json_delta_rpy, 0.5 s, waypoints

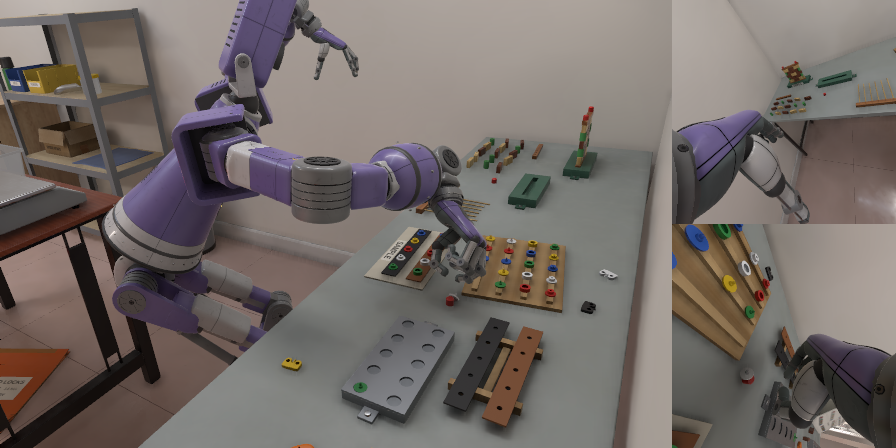R 471 -459 61, -52 -42 -74, 64 -77 -2, 6, tips 17 32 107, 18 63 108, 6 44 74, -10 40 66. L 391 349 310, 0 0 -100, -100 0 0, 96, tips 15 12 123, 21 -106 124, 4 -106 125, -13 -107 122. Camera 202 -1178 541, 9 90 -43, 99 -13 -6

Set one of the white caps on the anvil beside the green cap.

{"right": {"position": {"x": 27.8, "y": 23.6, "z": -25.1}, "rotation": {"roll": -2.3, "pitch": 1.5, "yaw": -3.9}, "thumb": {"thumb_x": 0.1, "thumb_y": -0.5, "thumb_z": 0.3}, "index": {"index_x": 0.5, "index_y": -0.5, "index_z": -0.9}, "middle": {"middle_x": -0.1, "middle_y": 0.2, "middle_z": 0.3}, "ring": {"ring_x": 0.0, "ring_y": 0.0, "ring_z": 0.1}}, "left": {"position": {"x": 0.1, "y": -0.1, "z": -1.0}, "rotation": {"roll": -0.1, "pitch": 0.1, "yaw": 0.0}}}
